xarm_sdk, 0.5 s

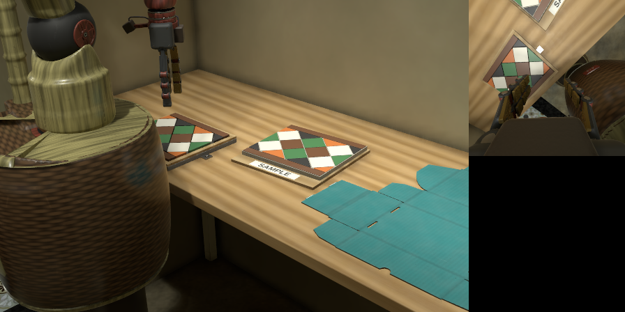R 302 140 189, 0 0 -100, -55 -84 0, 79. Base. Camera -281 -1201 709, 44 79 -43, 86 -51 -5
arm.set_servo_cartesian([301.8, 140.2, 189.1, -179.8, -0.1, -33.3])
arm.set_gripper_position(511)
base.move(0.0, 0.0, 0.0)

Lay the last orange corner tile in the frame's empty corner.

arm.set_servo_cartesian([302.6, 141.1, 195.1, -180.2, -0.1, -33.2])
arm.set_gripper_position(848)
base.move(0.0, -0.2, 0.0)
